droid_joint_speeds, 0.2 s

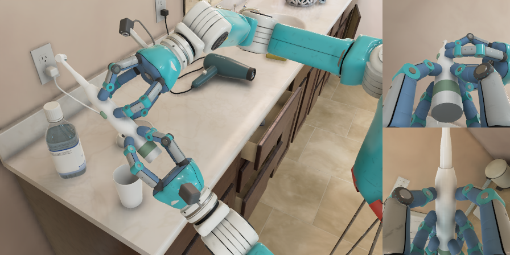R joints 69 66 -41 106 -116 48 39, 608 -204 395, 81 48 -34, -36 -6 -93, 32, tips 0 -23 123, 22 0 123, 0 23 123, -24 0 123. L joints 55 -7 -35 67 -125 -19 -43, 576 -160 357, 58 -58 58, -57 22 79, 23, tips 0 16 122, 16 0 122, 0 -20 123, -20 0 123. Torso joints 507. Camera 563 228 691, -14 -76 -63, -98 19 -1

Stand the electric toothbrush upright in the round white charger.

[0.00, 0.01, 0.00, -0.01, 0.02, -0.01, -0.02, 0.87, 0.000, 0.045, -0.042, -0.051, 0.000, -0.066, 0.000, -0.047, -0.063, 0.047, 0.000, -0.063, -0.02, 0.00, 0.00, 0.02, 0.00, 0.00, -0.01, 0.79, 0.000, 0.016, 0.003, 0.016, 0.000, 0.003, 0.000, -0.011, 0.002, -0.007, 0.000, 0.001, 0.000]
